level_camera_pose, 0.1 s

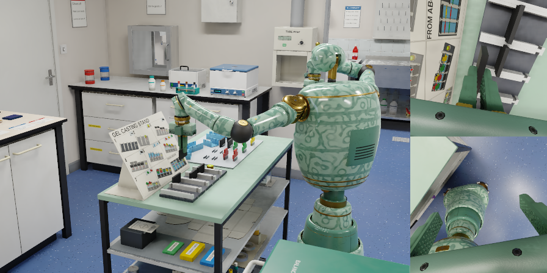R 598 505 2465, 0 100 0, 86 0 50, 110. L -97 598 1867, 1 100 1, 91 0 -41, 7. Base. Camera 741, 0 28 96, 100 0 0
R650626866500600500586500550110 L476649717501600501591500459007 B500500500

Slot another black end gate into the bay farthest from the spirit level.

L471649703500600500591500459000
